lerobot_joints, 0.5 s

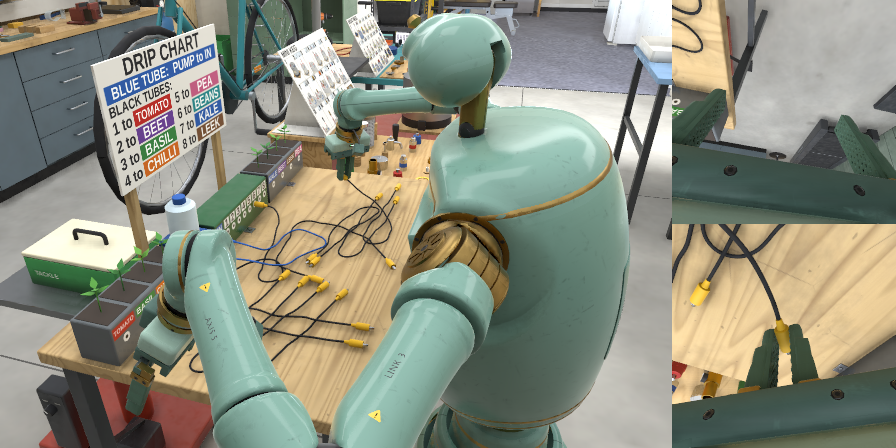R joints 91 84 -81 109 107 -100 100, 468 -488 85, 16 -15 -98, 69 73 0, 13. L joints 58 82 -32 132 110 -104 79, 458 360 166, 43 -1 -90, 0 100 -1, 110. Torso joints 229. Base. Camera 63 799 692, 28 -83 -49, -95 -31 -2
{"right_j1.pos": 91.0, "right_j2.pos": 84.1, "right_j3.pos": -80.5, "right_j4.pos": 108.5, "right_j5.pos": 107.4, "right_j6.pos": -100.5, "right_j7.pos": 99.7, "right_grip.pos": 12, "left_j1.pos": 58.1, "left_j2.pos": 81.7, "left_j3.pos": -31.7, "left_j4.pos": 132.0, "left_j5.pos": 109.5, "left_j6.pos": -104.4, "left_j7.pos": 78.7, "left_grip.pos": 100, "t1.pos": 229.3, "forward.pos": 0.0, "left.pos": 0.0, "turn_left.pos": 0.0}

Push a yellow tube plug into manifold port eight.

{"right_j1.pos": 93.8, "right_j2.pos": 62.5, "right_j3.pos": -81.4, "right_j4.pos": 88.6, "right_j5.pos": 107.2, "right_j6.pos": -95.1, "right_j7.pos": 63.5, "right_grip.pos": 0, "left_j1.pos": 57.8, "left_j2.pos": 81.7, "left_j3.pos": -31.8, "left_j4.pos": 131.9, "left_j5.pos": 109.2, "left_j6.pos": -104.1, "left_j7.pos": 78.5, "left_grip.pos": 100, "t1.pos": 230.3, "forward.pos": 0.1, "left.pos": 0.0, "turn_left.pos": 0.0}
